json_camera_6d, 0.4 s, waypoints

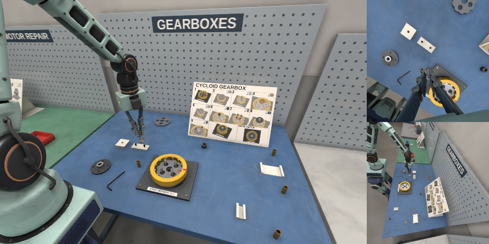R -189 39 715, 3 84 55, 81 -34 48, 10. Base. Camera 584, -3 -84 -54
{"arm": {"position": [-0.189, 0.039, 0.715], "rotation": [-0.587, -0.429, 0.687, 0.809, -0.344, 0.476], "gripper": 0.010}, "base": [0.000, 0.000, 0.000]}

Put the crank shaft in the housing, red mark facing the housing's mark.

{"arm": {"position": [-0.113, 0.070, 0.663], "rotation": [-0.066, -0.537, 0.841, 0.997, -0.064, 0.037], "gripper": 0.000}, "base": [0.000, 0.000, 0.000]}
